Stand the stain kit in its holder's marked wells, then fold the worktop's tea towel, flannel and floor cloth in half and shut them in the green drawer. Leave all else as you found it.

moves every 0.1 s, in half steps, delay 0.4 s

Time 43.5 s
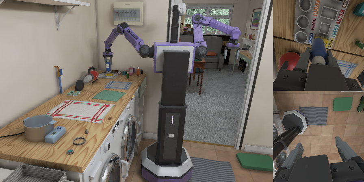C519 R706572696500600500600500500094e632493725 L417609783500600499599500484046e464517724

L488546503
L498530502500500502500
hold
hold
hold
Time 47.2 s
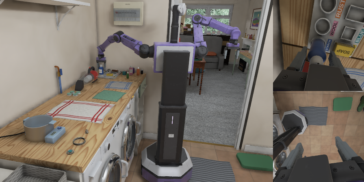C519 R706572696500600500600500500094e631493725 L405623784499600500599501483064e458532729

L500430500
L504414498
L522406496
L543414492
L573442487
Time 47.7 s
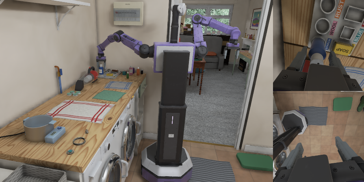C519 R706572696500600500600500500094e631493725 L405618784499600500599501483064e458529728

L597472480500498498500
L612496477
L618506478500496498500e563432488
L618512478e570436497
L618512478e581440508
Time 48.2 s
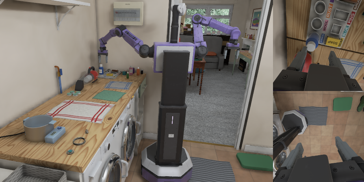C519 R706572696500600500600500500094e631493725 L415603783498600501599502483064e465515722

L618512478498498498500e577448506
L618512478
L620512478498498498500
L618512478500498498500
L618512478500496498500
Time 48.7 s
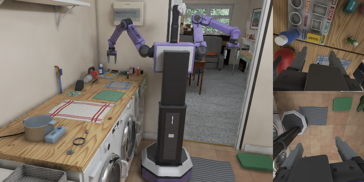C519 R707572696500600500600500500094e631493725 L442605777499600500599501485064e480502721

L617516480
L609534481
L597552482
L571568487
L545574492
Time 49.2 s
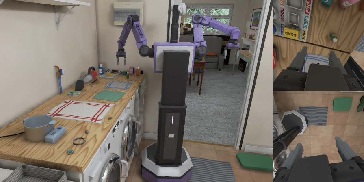C519 R706572696500600500600500500094e631493725 L464607773499600500599501487064e493494719

L526566495500500498500
L516552496
L510532497
hold
hold
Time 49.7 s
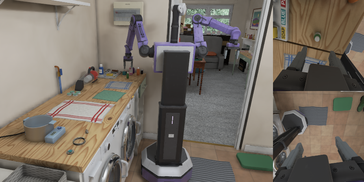C519 R707573696500600500600500500094e631493725 L478620771500600500599500488064e497496726

hold
hold
hold
L493500511500500500496
L488502521
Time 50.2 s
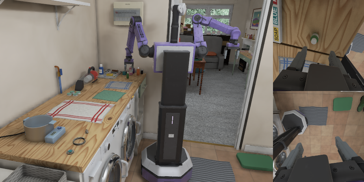C519 R707573696500600500600500500094e632493725 L480624770500600500599500488064e496498729

L481508534
L478516538500500500496
L481534532
L488550519500498500496
L495556509
L498552502502498500496
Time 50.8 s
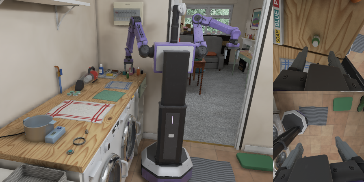C519 R707573696500600500600500500094e632493725 L477625775500600500599500488056e495500732

L500542502
L500532500
L500520500
L500510500500500500500
hold
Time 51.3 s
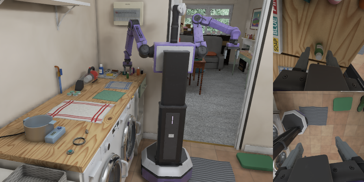C519 R706572696500600500600500500094e632493725 L475635777500600500599500489048e491507740

hold
hold
L500498498500500500497
hold
L500500500500500500497
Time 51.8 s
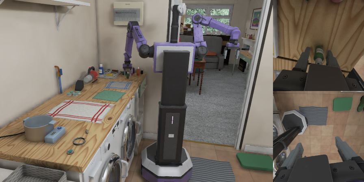C519 R706572696500600500600500500094e632493725 L476638777500600500599500489048e490509741

L500500500
L500500500500500500497
hold
L500500500500500500497
hold
L500500500500500500497
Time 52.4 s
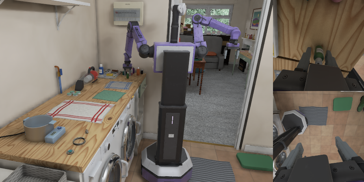C519 R706572696500600500600500500094e631493725 L476638777500600500599500489039e490509741

hold
L500500500500500500497
hold
L500500500500500500497
hold
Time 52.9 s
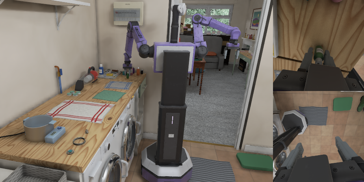C519 R706572696500600500600500500094e631493725 L476638777500600500599500489033e490509741

L500500500500500500497
hold
L500500500500500500497
hold
hold
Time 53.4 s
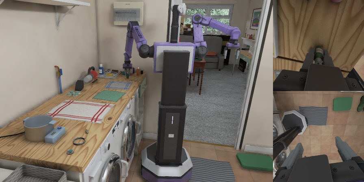C519 R706572696500600500600500500094e631493725 L476638777500600500599500489025e490509741

hold
L500480500
L500458500
L496432500
L488416499
L462418500
L432430499500498500500
L404454501500496500500
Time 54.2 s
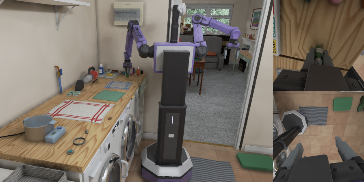C519 R706572696500600500600500500094e631493725 L475631777500600500599500489025e492505738

L390472501
L382486502498496500500
L384488501
L394490500500496502500
L407490499500496502500
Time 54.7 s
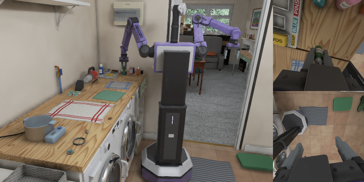C519 R707573696500600500600500500094e632493725 L461619778500600500600500490025e487501729

L426492499
L444494500
L466498501
hold
hold
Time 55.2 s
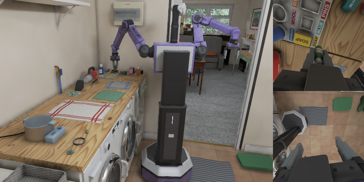C519 R706572696500600500600500500094e632493725 L440617778500600500600500493025e477506727

hold
hold
hold
B504500499
B515500494
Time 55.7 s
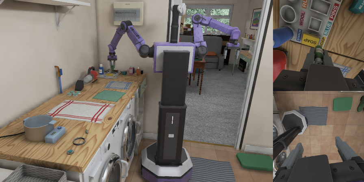C519 R707572696500600500600500500094e632493725 L436617778500600500600500493025e475508727

B530500488
B544499481
B553499477
B557499477
L502500504 B555499479
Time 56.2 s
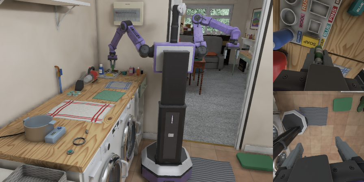C519 R707572700500600501600500498094e632493730 L438616788500600501600500491025e476508735

B546499481
L499494490 B533499486
B518500494
hold
hold
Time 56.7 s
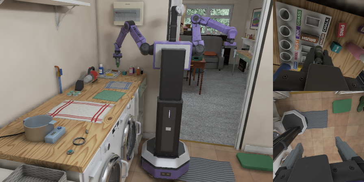C519 R709573719500600499600500490094e637493753 L448617826500600499599500483025e482508771

L499498494
hold
hold
hold
hold
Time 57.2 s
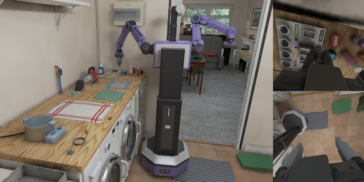C519 R710572720500600500599500489094e638493757 L449616830500600500598500482025e483508776

hold
hold
hold
hold
hold
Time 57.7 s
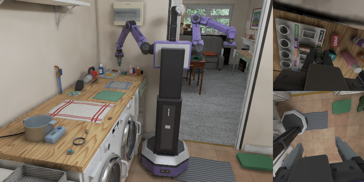C519 R710572721500600500599500489094e638493757 L449617831500600500598500482025e483508776

L498500500
L482500506
L465500511
L442502522
L424504528
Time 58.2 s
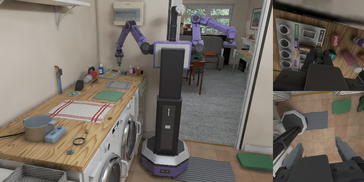C519 R710572721500600500599500489094e638493757 L449617831500600500598500482025e483508776

L411504535
L403504538
L397504538
L399508536
L417520530
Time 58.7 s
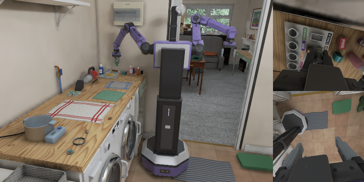C519 R710572721500600500599500489094e638493757 L438617835500600500598500482025e477515779

L438534522
L465542511
L484540506
L496526502
hold
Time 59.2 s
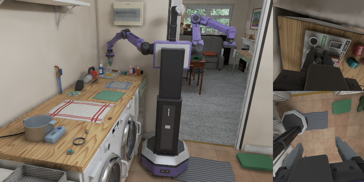C519 R710572721500600500599500489094e638493757 L418621843500600499598500482025e469532784

hold
L500500500
hold
hold
L500500500
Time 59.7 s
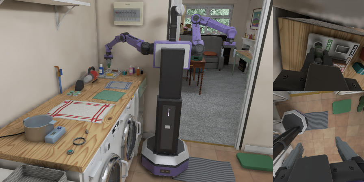C519 R710572721500600500599500489094e638493757 L417626843500600500598500482025e468537786

L500502500
L500506500
L500510500
L500512500
L500512500
L500514500
L500514500
L500514500
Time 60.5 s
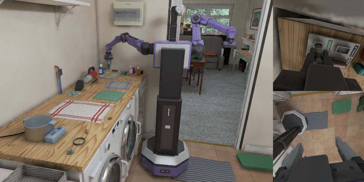C519 R710572721500600500599500489094e638493757 L417627843500600500598500482025e468538786

L502514500
L502514500
L500514500
L500512500
L500514500
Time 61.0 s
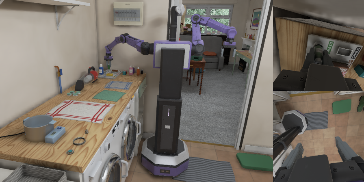C519 R710572721500600500599500489094e638493757 L417630843500600500598500482025e468540787

L500512500
L500512500
L500508500
L500508500
hold
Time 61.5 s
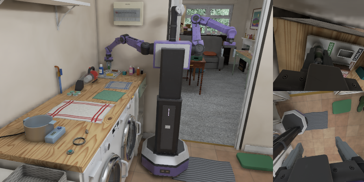C519 R710572721500600500599500489094e638493757 L417633843500600500598500482025e468542787

hold
hold
L500504500500498500519
hold
hold
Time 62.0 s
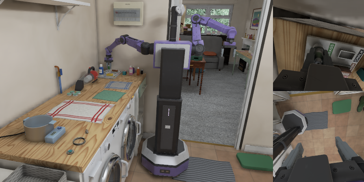C519 R710573720500600500599500489094e638493757 L417634843500600500598500482025e468543788

hold
hold
hold
hold
L500482500500500500518
L500460500
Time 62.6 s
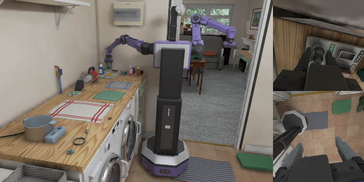C519 R710572721500600500599500489094e638493757 L417635844500600500599500483044e468543788

L502434500
L508418497
L527412489
L548418479
L571436467
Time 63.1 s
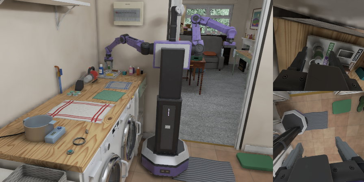C519 R710572721500600500599500489094e638493757 L417629844500600500599500483062e468539787

L588458457
L598472452
L604480452
L604484452
L604484452
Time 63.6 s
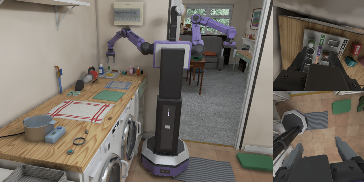C519 R710572721500600500599500489094e638493757 L427614839499600501599501483062e473521780

L606486451
L606486451
L606490451e568448473
L606496453e574454481
L606506453e571462485
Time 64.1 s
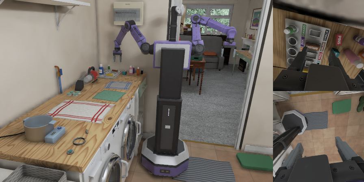C519 R710572721500600500599500489094e638493757 L450610828499600501599501483062e484505772

L604514454498502498500
L594518459
L583518464
L566516471
L548512477
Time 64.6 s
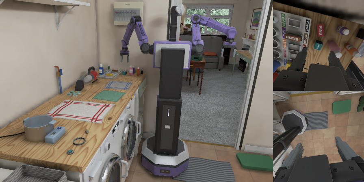C519 R710573721500600500599500489094e638493757 L472610818499600500599501483062e499495767

L529506487
hold
hold
hold
hold
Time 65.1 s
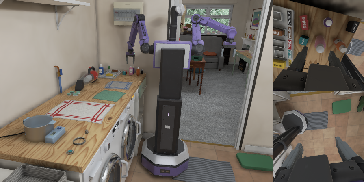C519 R710573721500600500599500489094e638493757 L483613813500600500598500482062e505492765

L498510500
L498522500
L498538502
L498548502
L498556502
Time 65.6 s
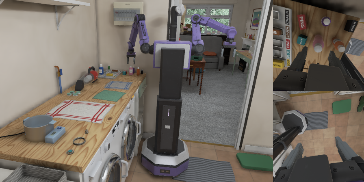C519 R710572721500600500599500489094e638493757 L484613813500600500598500482062e505492765

L498556502
L498546500502498500500
L500534500
hold
L500508500500500500500
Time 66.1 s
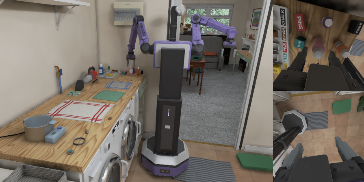C519 R710572721500600500599500489094e638493757 L483624814500600500598500482062e502497773

hold
L500500500
hold
hold
L500500500500500500496
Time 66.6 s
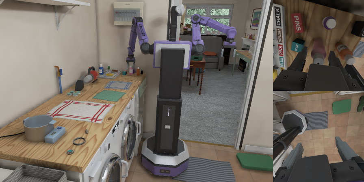C519 R710572721500600500599500489094e638493757 L483627813500600500599500483062e500499776

hold
L500500500500500500496
hold
L500500500500500500496
hold
L500500500500500500496
hold
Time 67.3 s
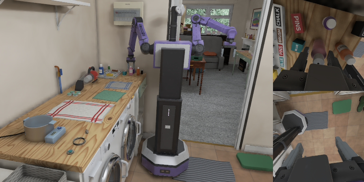C519 R710572721500600500599500489094e638493757 L483627813500600500599500483054e500499776

L500498500500500500496
hold
L500500500500500500496
hold
hold
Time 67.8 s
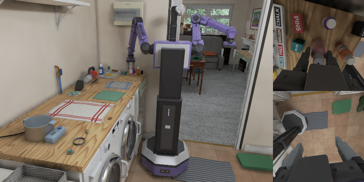C519 R710572721500600500599500489094e638493757 L483627814500600500599500483042e500499776

hold
L500500500500500500496
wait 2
L500482500
L498460500
L496434500
L492418497
L471414493e518470440
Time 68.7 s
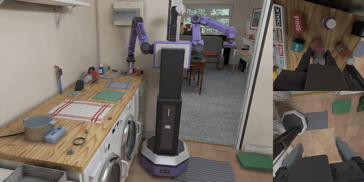C519 R710572721500600500599500489094e638493757 L483627813500600500599500483040e500499776

L447422489e517478452
L418446486e510492483
L402470482e505502510
L390486481e497512530
L388494481e492518541
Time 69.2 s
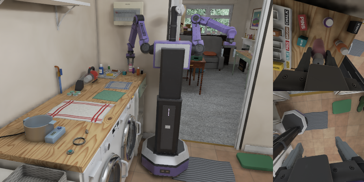C519 R710573721500600500599500489094e638493757 L479611813500600500599500483040e504492764

L387496479e484524544
L387496479e467526533
L387494479e452526519
L387494479
L387496477
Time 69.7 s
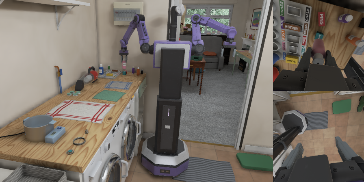C519 R710572721500600500599500489094e638493757 L460607810501600500599499483040e503495769

L387496477e441534512
L387496479e443538514
L387496479e441542510
L388498481
L394504480
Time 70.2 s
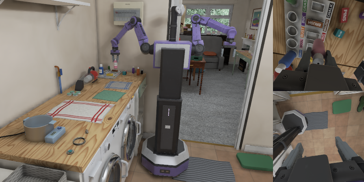C519 R710572721500600500599500489094e638493757 L436607805501600500599499483040e491500771

L416524484
L445544489
L473552495
L492546499
L500528500
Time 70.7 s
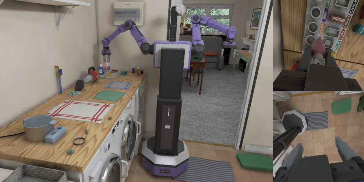C519 R710572721500600500599500489094e638493757 L413607801501600500599499483040e477510772

hold
L502504500
hold
hold
hold
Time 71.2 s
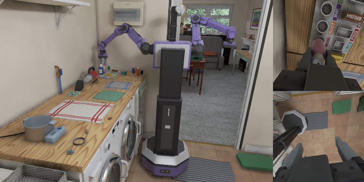C519 R710572721500600500599500489094e638493757 L407615801500600500599500483040e473515773

hold
L500500500
L500504500
L500508500
L502510500
L502510500
